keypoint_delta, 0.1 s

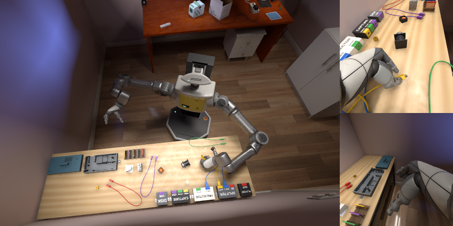R -466 1092 481, 0 82 -57, -100 0 1, 104, tips 9 -10 133, 25 112 135, 6 113 135, -11 113 131. L 230 1308 239, -6 89 46, 74 -27 62, 8, tips 16 -33 134, 16 -67 136, 7 -47 80, -11 -43 72. Base. Camera 1335, -3 89 45, 100 3 0

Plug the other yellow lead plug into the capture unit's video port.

R500500500i500500500m500500500r500500500 L506505504496501497503498502t500500500i500500500m500500500r500500500 B500500500
